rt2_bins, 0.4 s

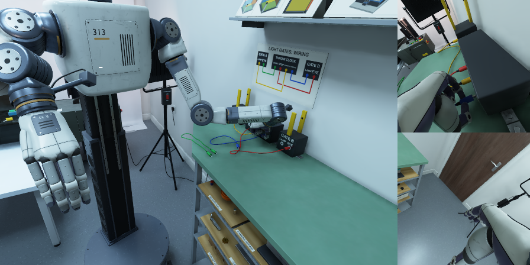R 456 -252 261, 0 0 -100, 100 0 0, 96, tips 15 -12 123, 21 106 124, 4 106 125, -13 107 122, -28 104 102. L 334 622 30, 2 25 -97, 99 -13 -2, 2, tips 18 -34 106, 19 -57 108, 7 -45 62, -10 -43 56, -22 -42 51. Base. Camera 860 -307 546, -65 61 -45, 67 74 5

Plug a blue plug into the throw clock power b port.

0 128 128 128 128 128 128 0 128 128 128 128 128 128 128 128 128 128 128 128 128 128 128 130 137 128 128 128 128 255 128 128 128 128 128 128 128 128 128 128 128 128 128 128 128 128 128 128
